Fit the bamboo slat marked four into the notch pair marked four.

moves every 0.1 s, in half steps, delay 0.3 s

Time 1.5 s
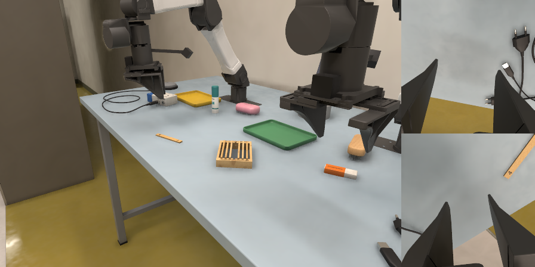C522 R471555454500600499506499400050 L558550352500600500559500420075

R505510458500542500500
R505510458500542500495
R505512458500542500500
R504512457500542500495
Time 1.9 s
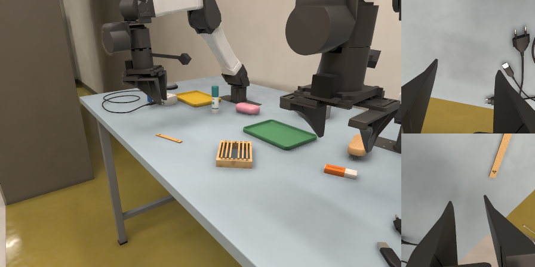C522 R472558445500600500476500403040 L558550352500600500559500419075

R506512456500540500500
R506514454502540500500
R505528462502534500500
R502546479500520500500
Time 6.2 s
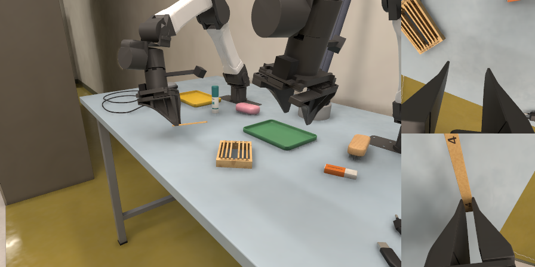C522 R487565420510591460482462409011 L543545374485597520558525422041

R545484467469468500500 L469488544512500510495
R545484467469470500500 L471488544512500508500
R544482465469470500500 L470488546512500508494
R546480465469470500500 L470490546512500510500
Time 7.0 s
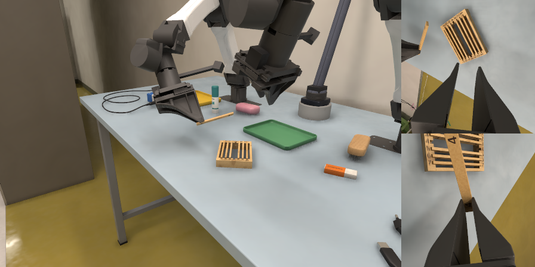C522 R504558407531570435514430430011 L532541391474590535553544428024

R543484470471470499500 L480528534505500503500
R538486475475474498500 L484532523
R531490480480480500500 L489528516
R520494488488488500500 L494516509
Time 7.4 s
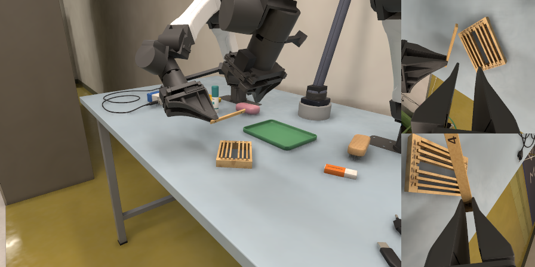C522 R512555401545557431526418449011 L527544399471587540552549430024

L497508505
hold
hold
L490512510505506495500
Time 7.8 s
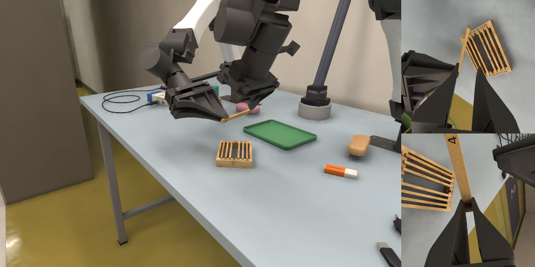C522 R516554399551550430529414459011 L526547401470587540551550430024

L481522520511512492500
L480530524511514492500
L484532523507510495493
L489528518
L494518511502502500500
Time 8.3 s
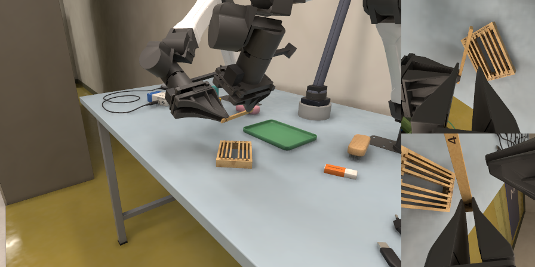C522 R516554399551550430529414459011 L523550403475586545550551430024

hold
L498504502
hold
hold
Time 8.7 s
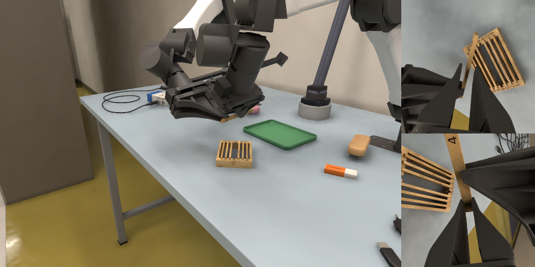C522 R516554399551550430529414459011 L522554406478585547548552429017

hold
hold
L498500502502500500483
hold
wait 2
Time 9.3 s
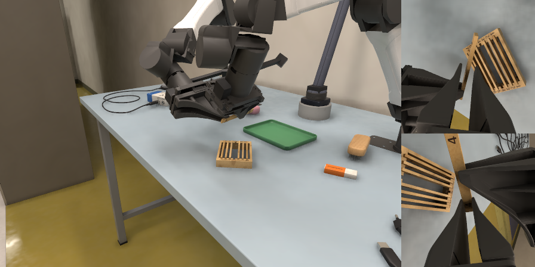C522 R516554399551550430529414459011 L522554406478585547548552429017

hold
hold
R500500500498498500513
hold
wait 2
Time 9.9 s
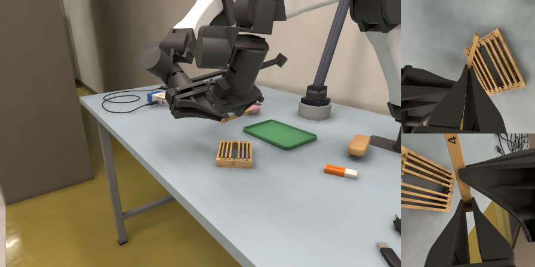C522 R516554399551550430530414459017 L522554406478585548548552429003

R494492509
R481480528
R467470551505498503506 L500502500500496498500
R449470576512500508500 L498504498497490494500
R441478590521500514515 L497506496492484491500
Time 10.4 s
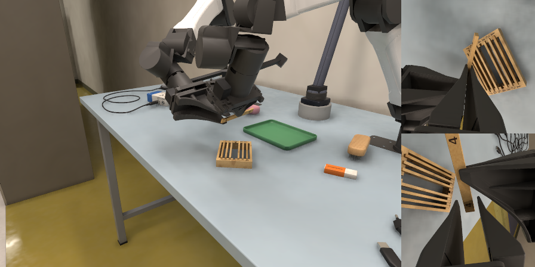C522 R515553400551550430530413460024 L521554406478585548548552429003

R440492594528500521500 L497506494488476488500
R445498587531500523515 L497510492485470484500
R455502573526500520500 L497512492485466482500
R469500551519500513515 L497512492485466482500
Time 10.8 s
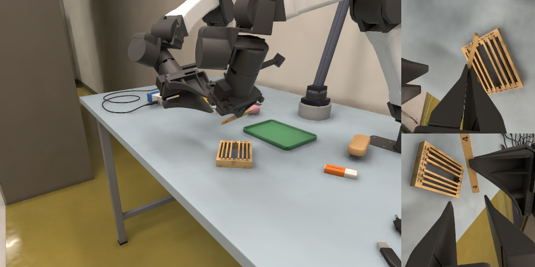C522 R506549414548560435536420452045 L521555405478587544555548432003

R482500526 L497510492485466482500
R493498507503500504500 L497508492485468482500
L495508493485468484500
L495510493485466484500
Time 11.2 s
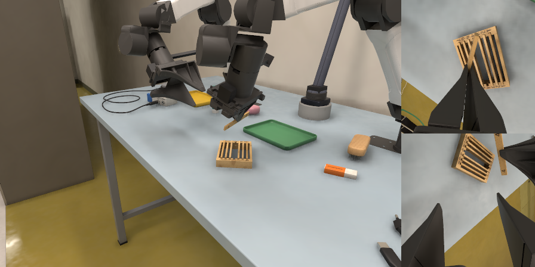C522 R499549426540574446543432441075 L521557404481593530574534441003

L497510492485466482500
L497510492487466482500
L499512494487466482500
L499512494485466482500
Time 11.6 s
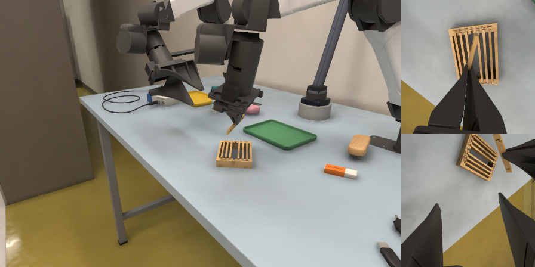C522 R498549426540574446544433440075 L520559403486597517588521456003

L497514494484466481500
L497522494487472484500
L500534498492484491500
L500534500497492496500
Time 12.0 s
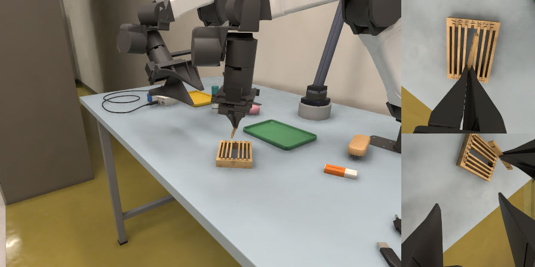C522 R498549426540574446544433440075 L519561401495600506597507475003

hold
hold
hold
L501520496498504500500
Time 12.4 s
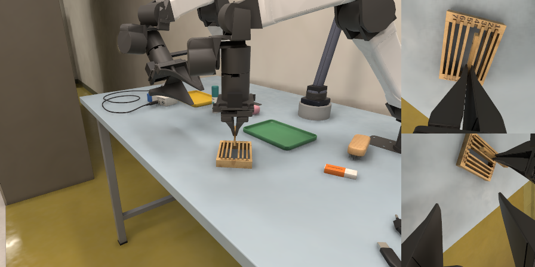C522 R498549426540574446544433440075 L519566401500600501599500485003

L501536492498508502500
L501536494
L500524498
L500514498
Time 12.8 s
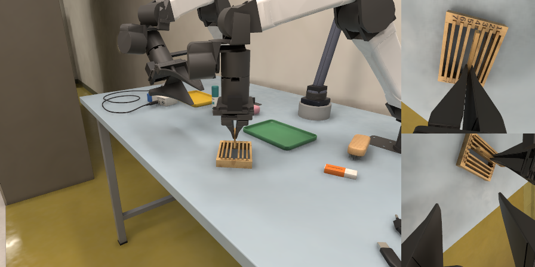C522 R498549426540574446544433440075 L519568401500600501599500484003

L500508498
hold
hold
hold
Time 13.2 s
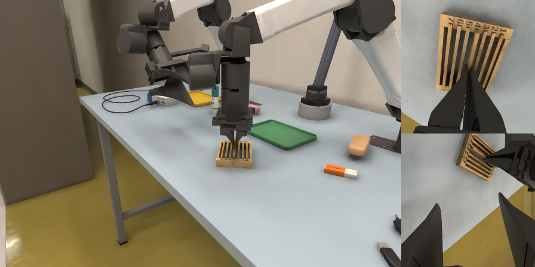C522 R498549426540574446544433440075 L519573400500600500598500481003

L502502500502500500500
hold
L500502500
hold
hold
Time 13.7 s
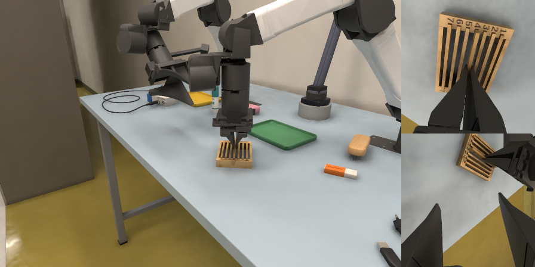C522 R498549426540574446544433440075 L519573400499600501598501482003

hold
L498500500500498500500
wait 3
L500502500
L500504500500502500500
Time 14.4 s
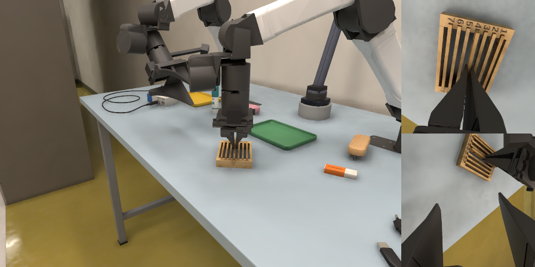C522 R498549426540574446544433440075 L519573400499600501599501483003

L500506500
L498506500
L500506498
hold
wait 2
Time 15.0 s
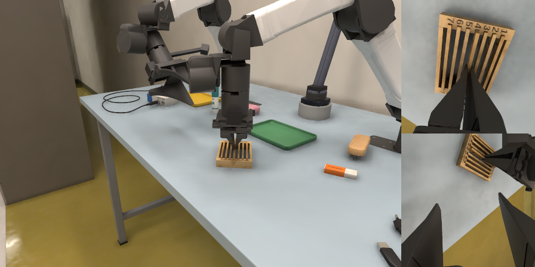C522 R498549426540574446544433440075 L519574400499600501598501482003

L498506500
L498508500
L500510498
L500508498
